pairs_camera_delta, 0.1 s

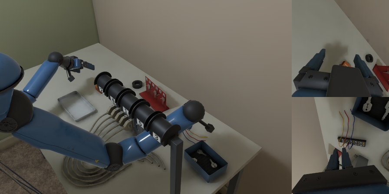R 168 95 1077, 3 21 98, -40 90 -18, 14. L -348 -162 1461, 45 12 89, 89 -11 -43, 94. Camera 887, -5 -78 -62

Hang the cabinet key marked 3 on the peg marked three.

R: position x=+37 y=+37 z=-25 rotation rx=-2.7 ry=+0.5 rz=+15.7 | L: position x=+0 y=+0 z=+0
